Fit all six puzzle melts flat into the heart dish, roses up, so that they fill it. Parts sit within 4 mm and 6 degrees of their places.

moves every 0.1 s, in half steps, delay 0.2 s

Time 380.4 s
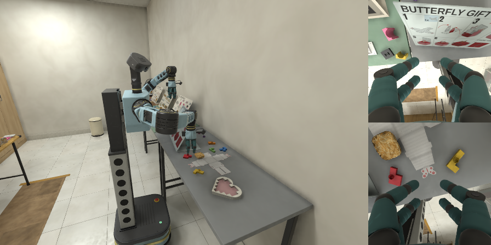C519 R507625481500600500509500400033t519475631i519525631m481525631r481475631e479556410 L472565608500600500528500404034t519525631i519475631m481475631r481525631e417545647

R473538586
R464550613
R462560622e606494623
R464564615e591504623
R471562586
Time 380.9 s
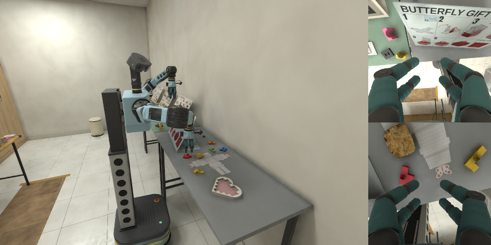C519 R502633497500600499509499400033t519475631i519525631m481525631r481475631e495554425 L472565608500600500528500404034t519525631i519475631m481475631r481525631e417545647

R478554554
R488536526
hold
hold
hold
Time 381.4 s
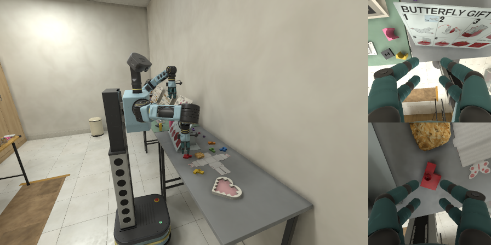C519 R498642509500600500509500400033t519475631i519525631m481525631r481475631e504556439 L472565608500600500528500404034t519525631i519475631m481475631r481525631e417545647

hold
R501508502t500505500i500495500m500495500r500505500
R502518507
R502524507
R501524502t500504499i500493498m500494499r500507498
R500520500t500501500i500499500m500499500r500501500
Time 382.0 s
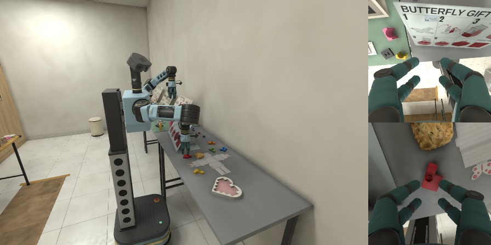C519 R499644509500600500509500400025t519479631i519521631m481521631r481479631e504558440 L472565608500600500528500404034t519525631i519475631m481475631r481525631e417545647

R499516498
hold
hold
R498500500
hold
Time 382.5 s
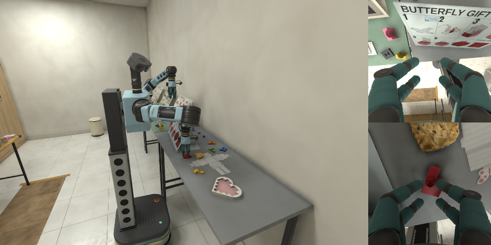C519 R499648510500600500509500400022t519481631i519519631m481519631r481481631e505559441 L472565608500600500528500404034t519525631i519475631m481475631r481525631e417545647

hold
Rt500505500i500495500m500496500r500505500
hold
Rt500505500i500495500m500496500r500505500
Rt500505500i500495500m500496500r500505500
Rt500505500i500495500m500496500r500505500
Rt500500499i500499500m500496500r500505500
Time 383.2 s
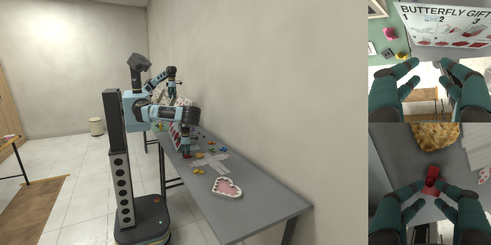C519 R499648510500600500509500400013t519486631i519515631m481516631r481485631e505559441 L472565608500600500528500404034t519525631i519475631m481475631r481525631e417545647

Rt500499500m500496501r500505500
Ri500500499m500496500r500505500
Rm500495500r500505500
Rm500494500r500504500
hold
